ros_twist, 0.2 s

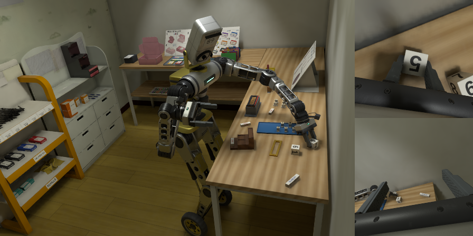R 363 -385 397, 92 38 -10, 36 -91 -18, 110. L 649 121 27, 46 -18 -87, -36 -93 0, 39. Base. Camera 995 -1326 1009, -58 66 -47, 79 60 -14

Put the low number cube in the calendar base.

right_twist: {linear: {x: 0.000, y: 0.000, z: 0.000}, angular: {x: 0.00, y: 0.00, z: 0.00}}
right_gripper: {position: 0.110}
left_twist: {linear: {x: -0.006, y: 0.004, z: 0.071}, angular: {x: 0.00, y: 0.00, z: 0.00}}
left_gripper: {position: 0.029}
cmd_vel: {linear: {x: 0.000, y: 0.000}, angular: {z: 0.00}}
